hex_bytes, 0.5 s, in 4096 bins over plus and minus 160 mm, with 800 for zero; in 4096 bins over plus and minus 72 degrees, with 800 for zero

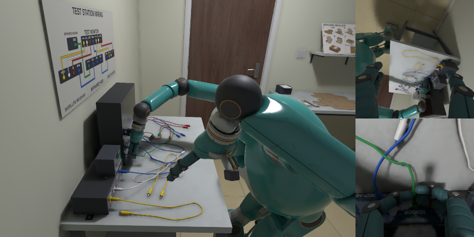R -194 580 917, -21 98 0, 3 1 -100, 4, tips 0 -13 130, 12 8 130, -12 10 132. L 71 314 433, -12 90 41, -97 -1 -26, 126, tips 0 75 145, 12 -74 147, -12 -74 147. Base. Camera 613, 1 38 92, 100 -4 0

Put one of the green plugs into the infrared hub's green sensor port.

77E7FF80A800800800FFF80080080080080D80D8007F37F18008008008008008000008008008008008008008008008007FA800800
